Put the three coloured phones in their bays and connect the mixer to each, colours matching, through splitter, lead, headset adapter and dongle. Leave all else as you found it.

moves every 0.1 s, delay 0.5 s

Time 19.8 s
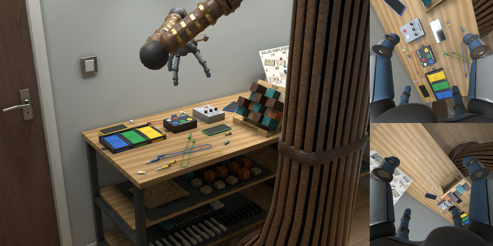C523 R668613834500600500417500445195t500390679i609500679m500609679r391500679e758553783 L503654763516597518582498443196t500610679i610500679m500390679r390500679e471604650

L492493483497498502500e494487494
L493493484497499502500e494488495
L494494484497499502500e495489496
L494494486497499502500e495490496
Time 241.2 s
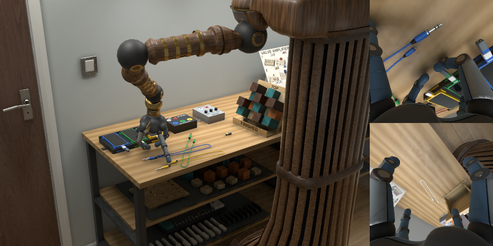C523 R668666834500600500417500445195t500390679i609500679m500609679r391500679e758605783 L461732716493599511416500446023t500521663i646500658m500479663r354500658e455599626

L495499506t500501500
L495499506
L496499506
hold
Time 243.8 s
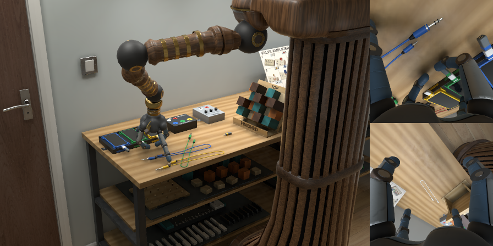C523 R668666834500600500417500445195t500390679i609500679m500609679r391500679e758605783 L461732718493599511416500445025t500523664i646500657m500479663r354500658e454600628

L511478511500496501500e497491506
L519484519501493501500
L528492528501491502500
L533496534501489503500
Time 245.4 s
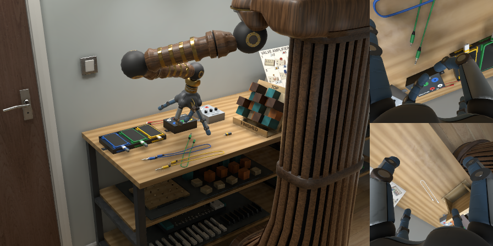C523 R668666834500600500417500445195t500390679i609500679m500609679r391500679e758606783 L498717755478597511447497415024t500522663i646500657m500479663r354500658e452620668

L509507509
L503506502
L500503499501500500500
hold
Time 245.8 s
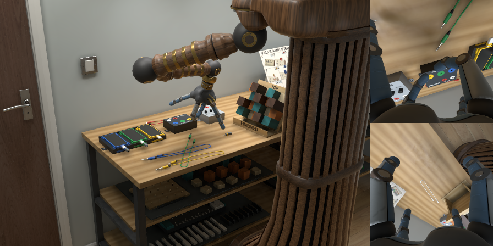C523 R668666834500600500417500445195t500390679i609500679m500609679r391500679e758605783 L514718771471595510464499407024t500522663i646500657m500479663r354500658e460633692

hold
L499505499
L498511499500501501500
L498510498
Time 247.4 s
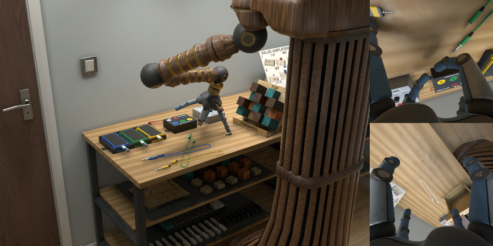C523 R668666834500600500417500445195t500390679i609500679m500609679r391500679e758605783 L520727775470595510469500405024t500522663i646499657m500479663r354500658e466640698

L501499489
L500496494
L500493498
L504490498500501499500
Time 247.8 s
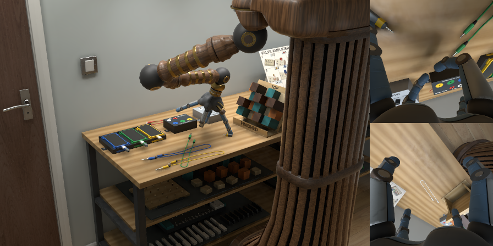C523 R668666834500600500417500445195t500390679i609500679m500609679r391500679e758605783 L522727769469595510469500405024t500522663i647500657m500479663r354500658e465641695

L510488495499503497500
L520491489497506495500e499496503
L530497485496509493500e500499504
L536501484495512491500
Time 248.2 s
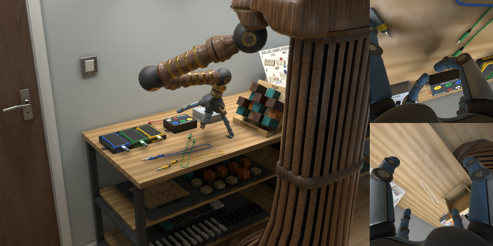C523 R668666834500600500417500445195t500390679i609500679m500609679r391500679e758605783 L522726765469595510469500405024t500522663i646500657m500479663r354500658e464641693

L537503484495512490500
L536505484495512489500
L532507486495511490500
L523506490497507493500
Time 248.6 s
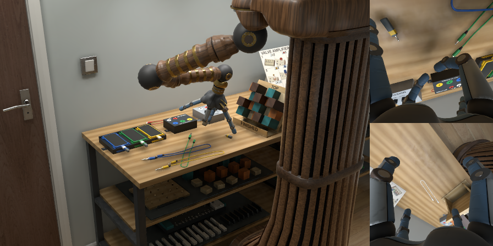C523 R668666834500600500417500445195t500390679i609500679m500609679r391500679e758605783 L527722763474596510464500407024t500522663i646501658m501479663r354500658e464640693

L513506494498504496500
L505504496
hold
hold
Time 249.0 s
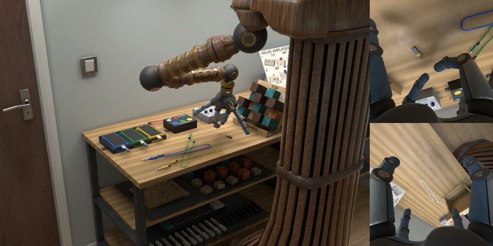C523 R668666834500600500417500445195t500390679i609500679m500609679r391500679e758605783 L544723756489599506447499415024t500522663i646501658m501479663r354500658e465642695

hold
hold
hold
hold
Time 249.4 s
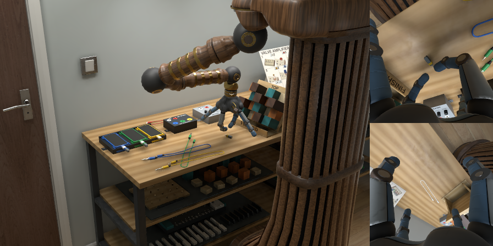C523 R668666834500600500417500445195t500390679i609500679m500609679r391500679e758605783 L551726753496600503441500419024t500522663i646501658m501479663r354500658e467644695

L499499499
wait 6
L502504497500504500500
L504508496500509500500
L505510495501512500500
L505511495501512499500
L504513496500507499500
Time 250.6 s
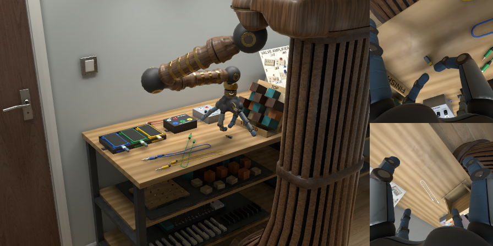C523 R668666834500600500417500445195t500390679i609500679m500609679r391500679e758605783 L551726753496600503441500419024t500522663i646501658m500479663r354500658e467644695

L501513498
L500512498
L499510498500500500500
L500507499
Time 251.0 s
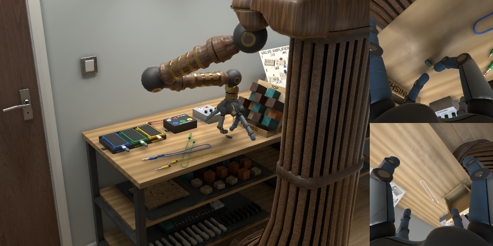C523 R668666834500600500417500445195t500390679i609500679m500609679r391500679e758605783 L553730752497600504430500428024t500522663i646501658m501479663r354500658e467643696

L500504499
hold
Lm499499500
hold
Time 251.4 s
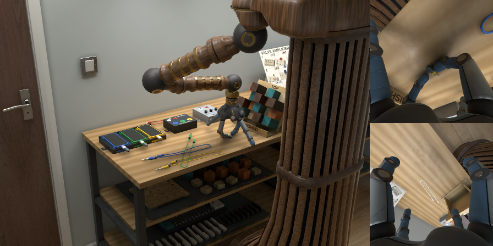C523 R668666834500600500417500445195t500390679i609500679m500609679r391500679e758605783 L553735751497600503427500431024t500522663i646501658m500479663r354500658e468645696

Lt500501501
Lt500501501m500499501
L500501499
Lt500498501m500502501
Lt500496501m500504501
hold
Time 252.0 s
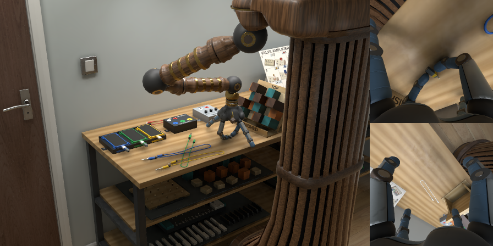C523 R668666834500600500417500445195t500390679i609500679m500609679r391500679e758605783 L553737751497600503427500431024t500522662i646501658m500478662r354500658e468646696

L500502499t500495500m500505500
Lt500495500m500505500
hold
Lm500501501
Lt500498498i498499502m500504497r502500502
Lt500495496i493499506m500509493r508500506
Lt500492494i492500506m500513490
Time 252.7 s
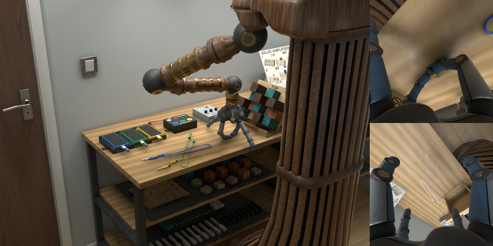C523 R668666834500600500417500445195t500390679i609500679m500609679r391500679e758605783 L554737751497600503427500431015t500517662i646501658m500483662r354500658e468646696

Li492500506r508500506
Li492500506r508500506
L499501499i492500506r508500505
Lr508500505
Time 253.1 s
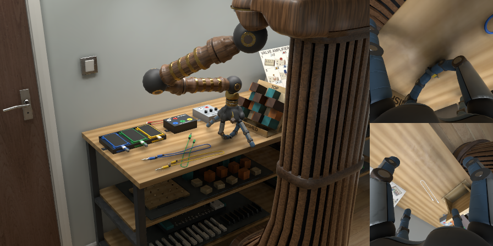C523 R668666834500600500417500445195t500390679i609500679m500609679r391500679e758605783 L554737751497600503427500431008t500514662i645500659m500486662r355500658e468646696

Li492500506r508500505
L499502500r508500505
hold
Lr508500505
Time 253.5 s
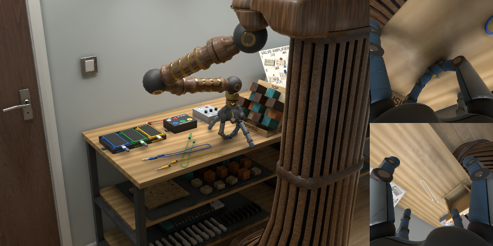C523 R668666834500600500417500445195t500390679i609500679m500609679r391500679e758605783 L554737751497600503427500431007t500513661i641500662m500487661r366500666e468646696

L499502499
hold
Li492500506m500512492r508500505
Lt500494496m500510493
L499501499t500496498m500507496r508500505
L499499499t500498498m500505497
L499495499t500498499m500504498r508500505
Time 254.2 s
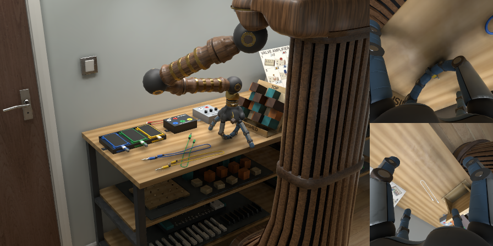C523 R668666834500600500417500445195t500390679i609500679m500609679r391500679e758605783 L554737751497600504427500431007t500513661i641500662m500487661r370500669e468646696

L498490499t500499499m500503498r508500505
L496485498i492500506m500502499
L493482497t500499499i492500505r500500499
L484484493501501500500i493500504m500501499r496500497
L472487488501502501500i496500502r493500496
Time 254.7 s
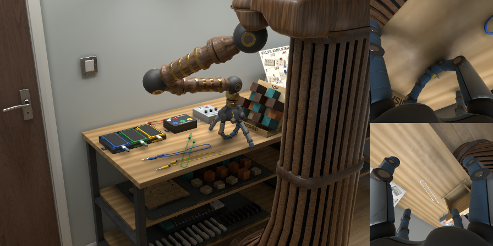C523 R668666834500600500417500445195t500390679i609500679m500609679r391500679e758605783 L554737751497600504427500431008t500513662i640500662m500486661r372500671e468646696

L459491485501502501500t500499500i501500499m500501500r492500496
L452494483501503501500i504500498r493500496
L449495481501503501500i505500497r495500497
L449495481501503501500i504500498m500502499r496500497e483464457
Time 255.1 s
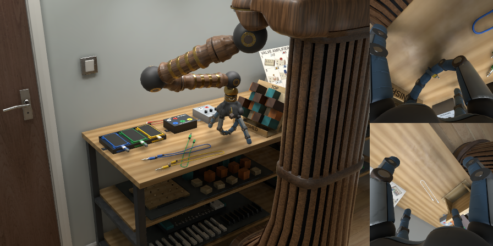C523 R668666834500600500417500445195t500390679i609500679m500609679r391500679e758605783 L551730750497600504427500432009t500514662i631500669m500486662r379500674e466643695

L450496481501503501500i503500498r496500497e487464458
L450496482501503501500e491466459
L449496482501502501500e494467460
L449498481501502501500i501500499r498500499e496467462
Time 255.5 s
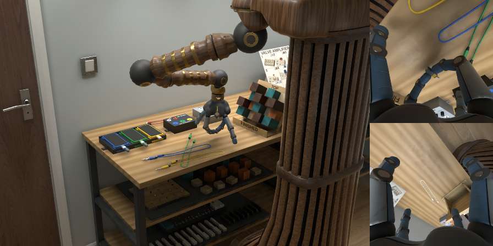C523 R668666834500600500417500445195t500390679i609500679m500609679r391500679e758605783 L533727744496600506424501435010t500514662i631500669m500485663r370500669e457632681

L450498481501503501500i501500499e499469466
L450498482501503502500
L453499484501502502500i501500499
L458501486501502501500
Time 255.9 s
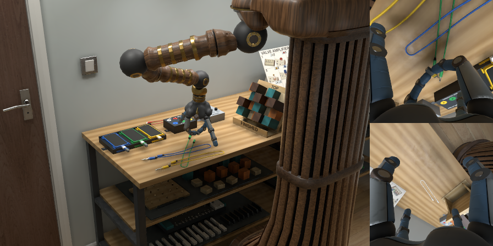C523 R668666834500600500417500445195t500390679i609500679m500609679r391500679e758605783 L510725737495600508421501438009t500514663i634500667m500485663r365500666e451616661

L469505490501502501500
L480509495
L490511500
L496511502
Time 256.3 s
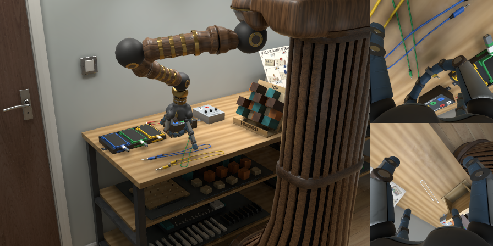C523 R668666834500600500417500445195t500390679i609500679m500609679r391500679e758606783 L487724729494599510419500442009t500514663i635500666m500485663r364500665e450602645

L499509502
L500506501
L500503500
L500501500
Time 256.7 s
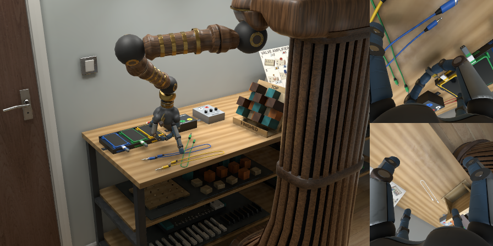C523 R668666834500600500417500445195t500390679i609500679m500609679r391500679e758606783 L475727726493599511417500443009t500514663i636500665m500485663r364500666e451597638

hold
hold
hold
hold
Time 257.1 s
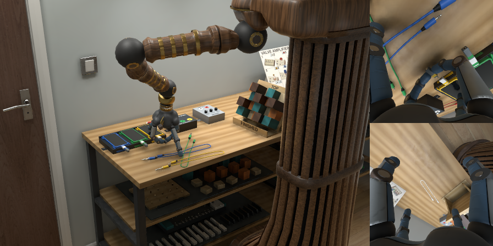C523 R668666834500600500417500445195t500390679i609500679m500609679r391500679e758606783 L474731727493599511418500443009t500514663i636500665m500485663r364500666e451601639

hold
L501500499
hold
hold
L501499499
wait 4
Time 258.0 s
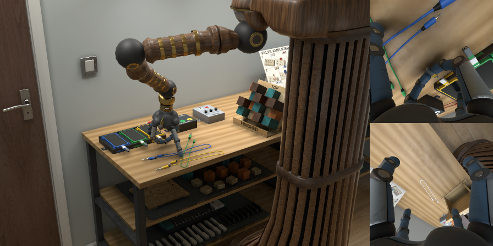C523 R668666834500600500417500445195t500390679i609500679m500609679r391500679e758606783 L474731727493599511418500443009t500514663i636500665m500485663r364500666e451601639

hold
L499500500
L498500501
L499500502
L499500502
L499501501
L499501501
L500501501
L500500501
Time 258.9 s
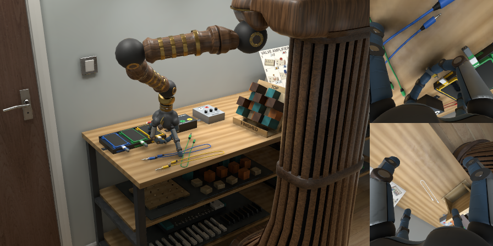C523 R668666834500600500417500445195t500390679i609500679m500609679r391500679e758606783 L474731728493599511418500443009t500514663i636500665m500485663r364500666e451601640

L500500501
L500501501
L499500501
hold
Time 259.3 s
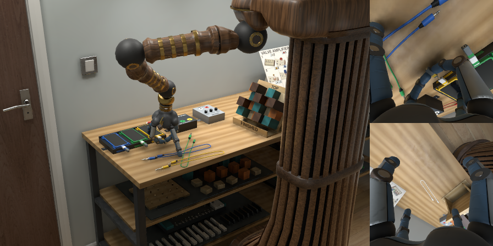C523 R668666834500600500417500445195t500390679i609500679m500609679r391500679e758606783 L473732729493599511418500443009t500514663i636500665m500485663r364500666e451602641

L499500501
L499500501
hold
hold
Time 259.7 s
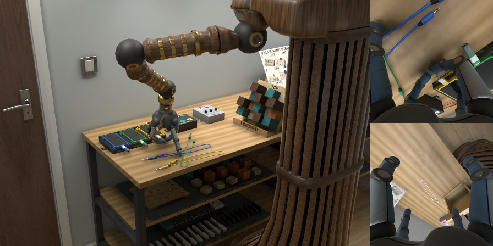C523 R668666834500600500417500445195t500390679i609500679m500609679r391500679e758606783 L473732730493599511418500443009t500514663i636500665m500485663r364500665e451602642

hold
hold
hold
hold
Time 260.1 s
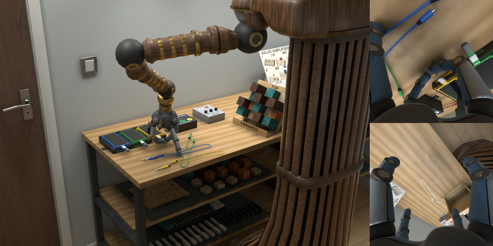C523 R668666834500600500417500445195t500390679i609500679m500609679r391500679e758606783 L473732730493599511418500443009t500514663i637500665m500485663r364500665e451602642

hold
L499499500t500493495m500511492
Lt500485487i497500503m500523480r502500501
L499498500t500477479i494500504m499533467r505500503
L500498501t500476478i492500505m499534465r508500505
L499499502i492500505r508500505
L498499503i492500505m499535464r508500505
L497500504t500476477i492500505r508500505
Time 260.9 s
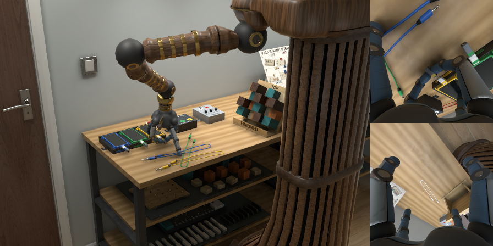C523 R668666834500600500417500445195t500390679i609500679m500609679r391500679e758606783 L473732730493599511418500443008t500514662i637500665m501486662r364500665e451602642

L496500505i492500505m499535463r508500505
L496500506i492500505r508500505
L496501506i492500505r508500505
L496502506i491500505r509500505
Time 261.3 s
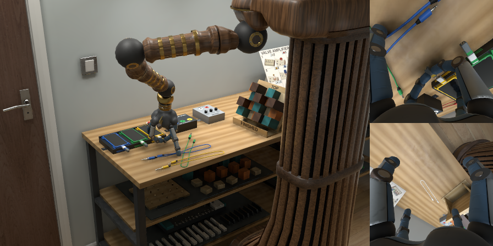C523 R668666834500600500417500445195t500390679i609500679m500609679r391500679e758606783 L473732730493599510418500443006t500512662i631500668m501487662r368500668e451602642

L495502507
L494502508
L494503507r508500504
L495504507
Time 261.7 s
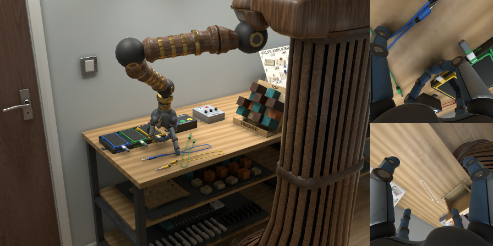C523 R668666834500600500417500445195t500390679i609500679m500609679r391500679e758606783 L472731731493599511418500443006t500512662i628500671m502487662r372500671e450601643

L494504508r507500504e498500512
L493504509499500499500e498500514
L493504509e498500512
L493504509
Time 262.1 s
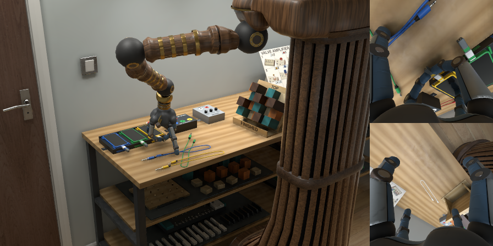C523 R668666834500600500417500445195t500390679i609500679m500609679r391500679e758606783 L471731733492599511418500443006t500512662i627500672m502487662r376500673e450601644

hold
hold
hold
hold
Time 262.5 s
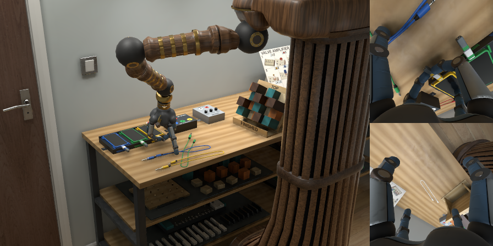C523 R668666833500600500417500444195t500390679i609500679m500609679r391500679e758606784 L471731733492599512418500443006t500512662i627500671m505487662r378499674e450601644

hold
hold
L497504503i494500503r503500501
L499503500t500483484i499500501m494527474r496500498
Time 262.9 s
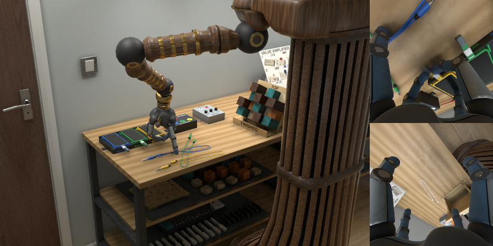C523 R668666833500600500417500445195t500390679i609500679m500609679r391500679e758606783 L470731734492599512418500443006t500512662i627500671m507487662r380500675e450601644

L500503500t500498494i506500496m494508491r491500495
Lt500509500i517500488m494493500r485500491
Lt500510501i517500487m493489502r487500491
Lt500510503i514500488m495488504r488500492
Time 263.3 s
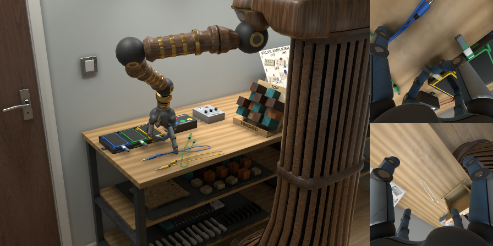C523 R668666834500600500417500445195t500390679i609500679m500609679r391500679e758606784 L470731734492599512418500443006t500512662i627500671m507487662r380500675e450601645

Lt500504501i506500495m498493502r487500489
Lm499499500r491500493
Lt500499500m500501500
Lt500499500i499500501
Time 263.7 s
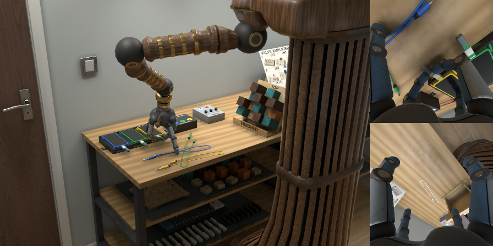C523 R668666834500600500417500445195t500390679i609500679m500609679r391500679e758606783 L470731734492599511418500443012t500517661i638500664m503485660r368500669e450601645

L500500499
hold
hold
L500498499
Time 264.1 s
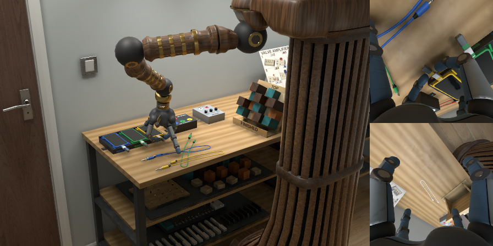C523 R668666834500600500417500445195t500390679i609500679m500609679r391500679e758605783 L470731734493599511418500443027t500523663i647500656m500477663r354500658e450601645

L501494499
L501488500
L502484502
L506482510500503500500t500497498i499500501m500505497r501500501
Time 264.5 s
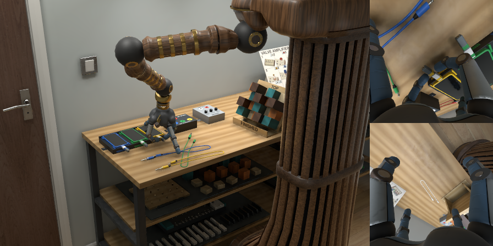C523 R668666834500600500417500445195t500390679i609500679m500609679r391500679e758605783 L470731734493599511418500443026t500523663i646500657m500477663r354500657e450601645

L513484521499506500500t500499500i500499500m500501500r500501500
L520489534499508500500t500497498i498500501m500506496r501500501e495494541
L524492543499510501500t500500501i500499500m500499501r500500499e496498551
L526494546498512501500i502500498
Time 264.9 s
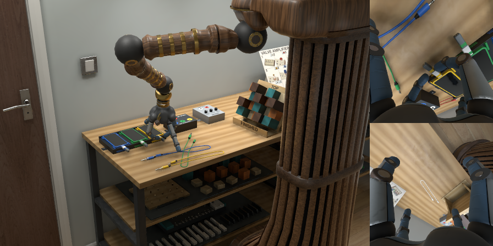C523 R668666834500600500417500445195t500390679i609500679m500609679r391500679e758605783 L470728734493599511418500443026t500523663i646500657m500477663r354500658e450599645

L528495546498512500500r499500499
L528494547499512500500i503500497
L527494546499512501500r497500497e508501555
L527494546499512501500r496500496e511502554
